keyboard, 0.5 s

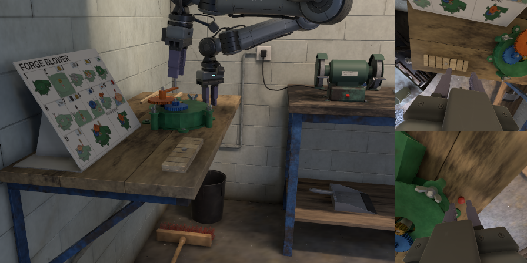R 45 315 1429, 0 100 0, 83 0 55, 26. L -60 147 1061, -12 99 3, 23 0 97, 44. Base. Camera 1217, 0 29 96, 100 0 0

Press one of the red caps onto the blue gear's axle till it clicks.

R> f32
